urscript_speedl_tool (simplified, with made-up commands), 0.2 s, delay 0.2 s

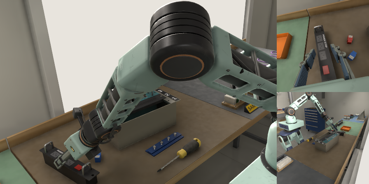R -260 572 731, -55 71 44, 63 0 78, 58. Base. Camera 639, -3 44 90, 100 6 0

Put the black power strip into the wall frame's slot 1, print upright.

speedl(in_tool([0.003, 0.000, -0.002, -0.03, -0.01, -0.03]), a=5)
rq_move(242)
set_base([0.000, 0.000, 0.00])
